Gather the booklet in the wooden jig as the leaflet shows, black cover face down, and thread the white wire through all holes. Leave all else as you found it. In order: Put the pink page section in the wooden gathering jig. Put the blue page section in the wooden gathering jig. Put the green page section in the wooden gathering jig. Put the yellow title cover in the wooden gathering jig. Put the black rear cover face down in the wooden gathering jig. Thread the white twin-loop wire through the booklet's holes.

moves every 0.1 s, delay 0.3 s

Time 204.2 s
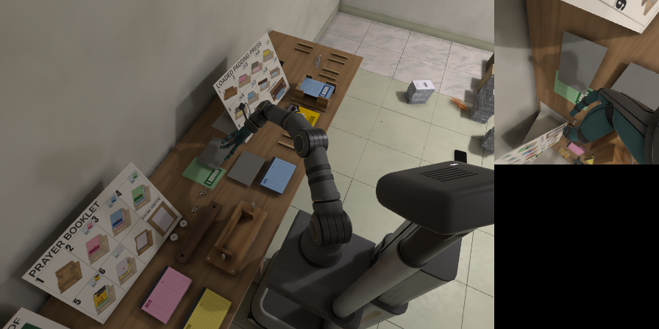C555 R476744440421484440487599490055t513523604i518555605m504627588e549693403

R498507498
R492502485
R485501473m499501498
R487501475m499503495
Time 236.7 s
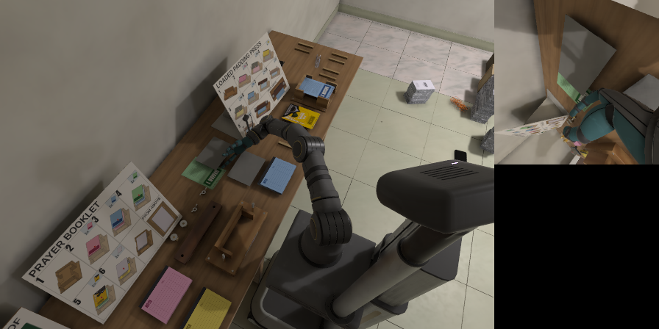C555 R479752436435462434461591485056t513524604i518555605m506628586e550707407

Rm497506493
Rm498504496
Rm499502498
R495502490m499502499
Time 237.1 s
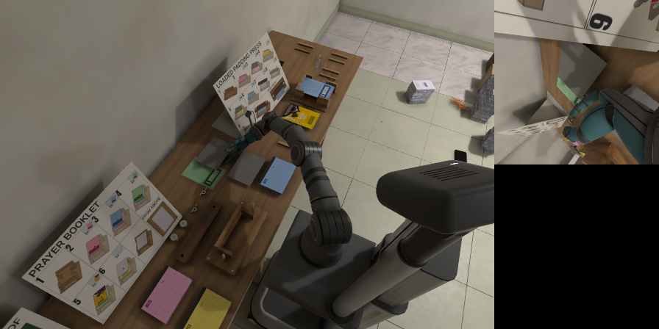C555 R482752442436461434461591484056t513524604i518555605m503628586e549715408

R484501471m500502499
R486500475
R503500505m501504495
R506502513m498505493
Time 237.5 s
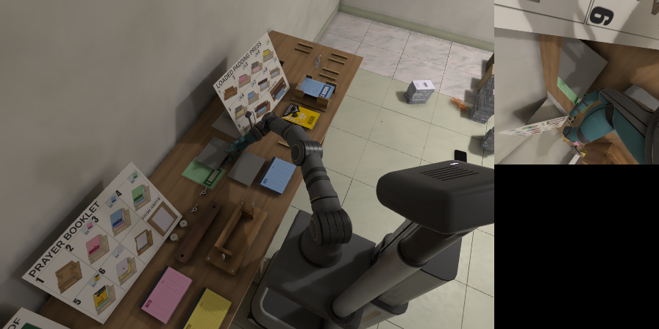C555 R481752440436460435461591484055t513524604i518555605m503627587e549714408

R495501492m497506492
R492501485m496506492
R504501507
R506503514m493505492
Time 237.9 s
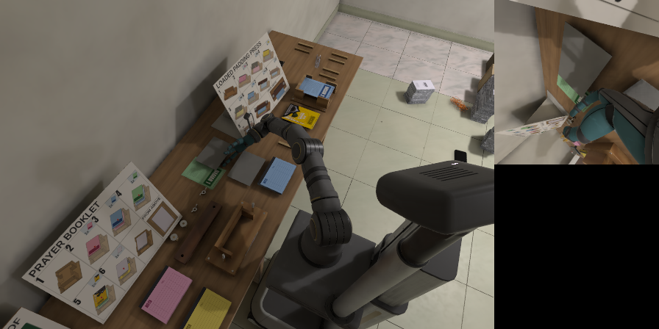C555 R480752439435461434461591484056t513524604i518555605m504628587e550711408

R496502493m493505492e504497500
Rm496505492
R504501506m499506492
R506503513m500506492
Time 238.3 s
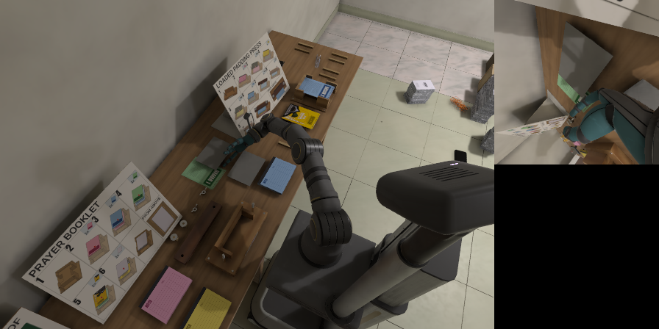C555 R480752439436461434461591484056t513524604i518555605m502628587e549711408

R495502493m502506492
R492501484m505505492
R504501507m505505492
R506503513m501505492
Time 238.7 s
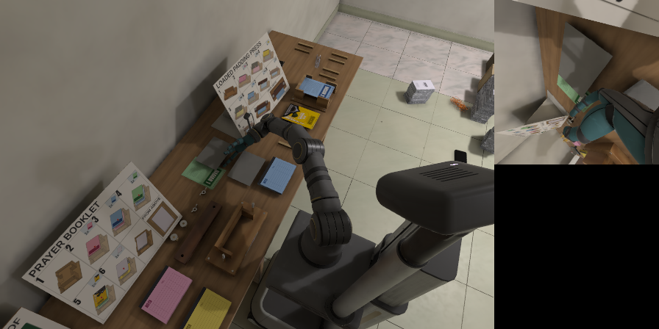C555 R480752439436461434461591484055t513524604i518555605m501628587e550711408

R495502493m498505493
R492501484m494506493
R503501507m491504496
R507502514m486500501
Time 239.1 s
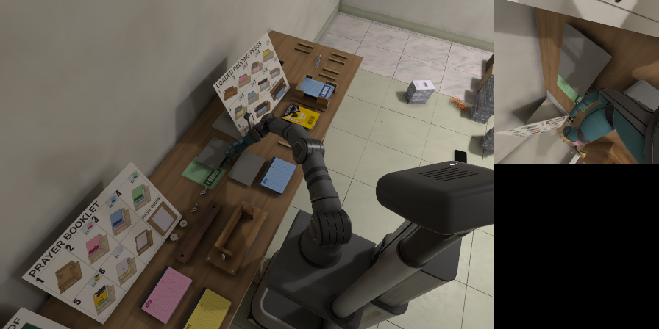C555 R480752439435461434461591484056t513524604i518555605m507628585e550711408

R496502493m486499501
R492501484m492502497
R504500507m501504495
R505503511m507504494
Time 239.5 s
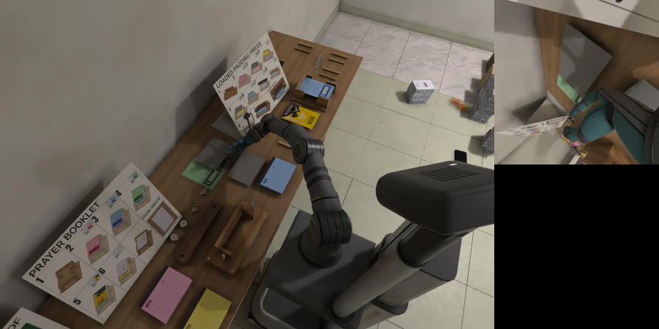C555 R480752439435461434461591484055t513524604i518555605m499627588e550711408

R494502491m513506492
R492501484m515506492
R504500508m515505492
R506502515m506505492
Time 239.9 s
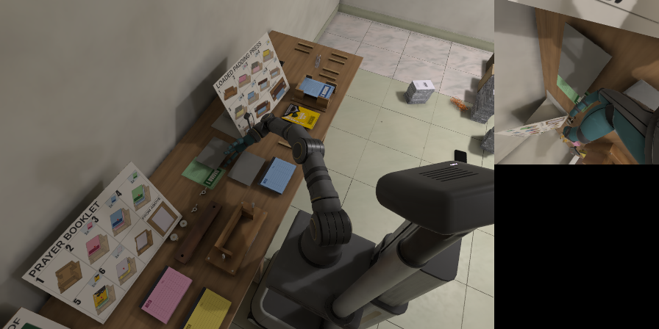C555 R480752439435461434461591484055t513524604i518555605m500627588e550711408

R495502493m496505492
R492501484m485506492
R504501507
R508502516m485506492
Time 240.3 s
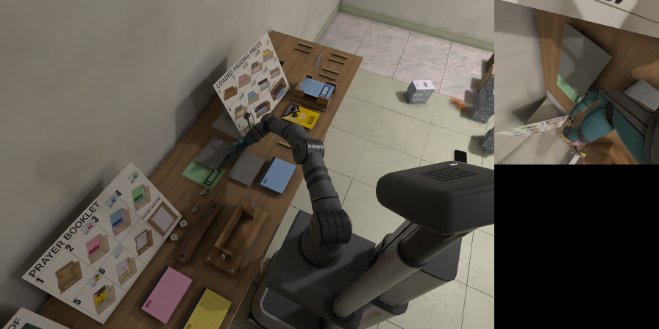C555 R480752439435461434461591484056t513524604i518555605m516629585e550711408

R496502493m485505492
R492502484m486504491
R504502506m490504492
R506504512m494504491
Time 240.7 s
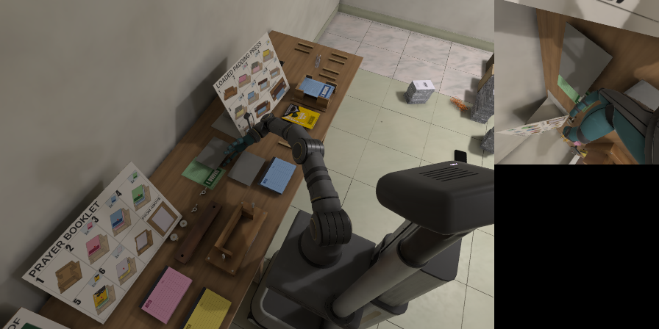C555 R480752439436461434461591484056t513524604i518555605m502628587e550711408

R496502491m501506492
R493501484m513509490
R504501507m515505496
R504503513m515500500
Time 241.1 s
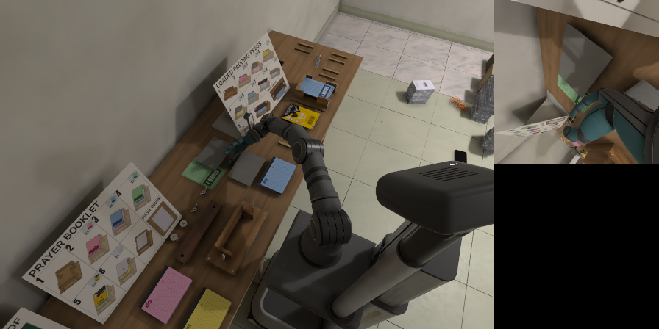C555 R480752439436461434461591484055t513524604i518555605m494626586e550711408

R494503493m514498501
R492501484m506499501
R504500507m495499503
R508500516m485500502
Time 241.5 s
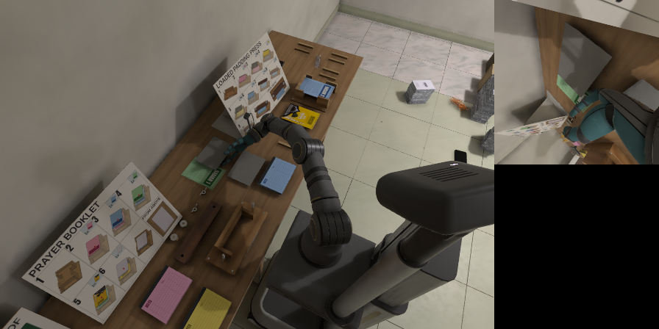C555 R480752439435461434462591484056t513524604i518555605m509628586e550711408

R496500493m485501500
R492500483m488503495
R504499506m491505492
R512502523m491505492
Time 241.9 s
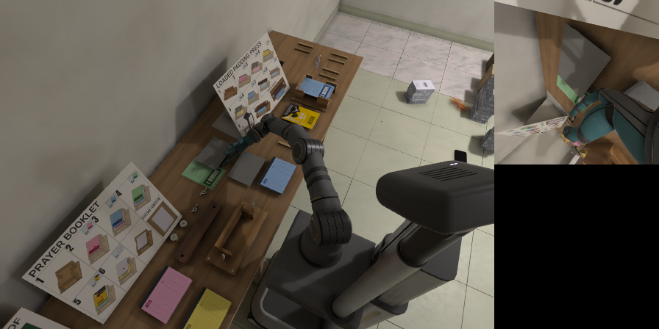C555 R480752439435461434461591484055t513524604i518555605m506627589e550712408

R511501521m495505492
R506502509m504506492
Rm511506492
Rm515506492
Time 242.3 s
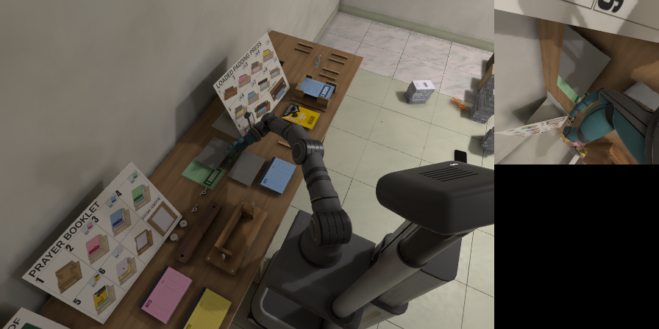C555 R481752441435461434461591484055t513524604i518555605m496627588e550712408

Rm515505492
R494501491m513505492
R484500472m505505492
R486500475m493506492
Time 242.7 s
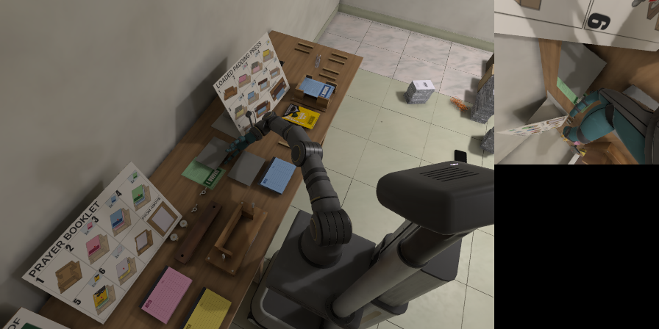C555 R482752442436460434461591484055t513524604i518555605m508628587e550715408

R503500505m485506492
R509501516m485506492
R497502494m485505492
R492501484m485504491
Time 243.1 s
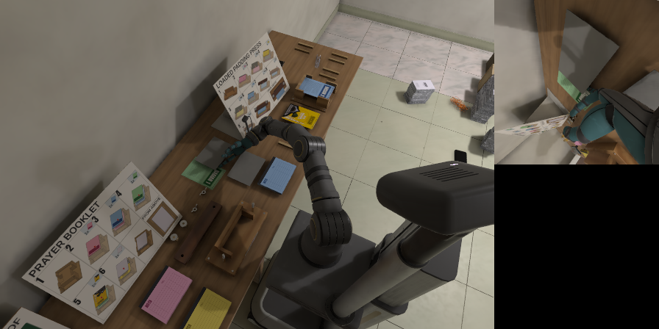C555 R478752435435461435461591484056t513524604i518555605m514629585e550707407

R504501507m486504491
R507503513m488505491
R496503492m495505492
R492502484m508506493
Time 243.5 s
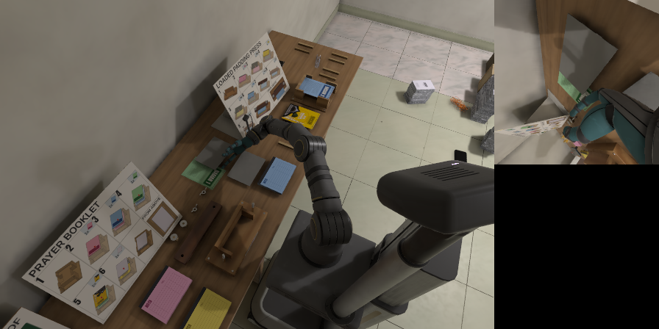C555 R479751436435461435461591485056t513524604i518555605m502629586e551707407

R504502506m515506493
R504503512m515506492
R494502492m515505492
R492501484m513505492
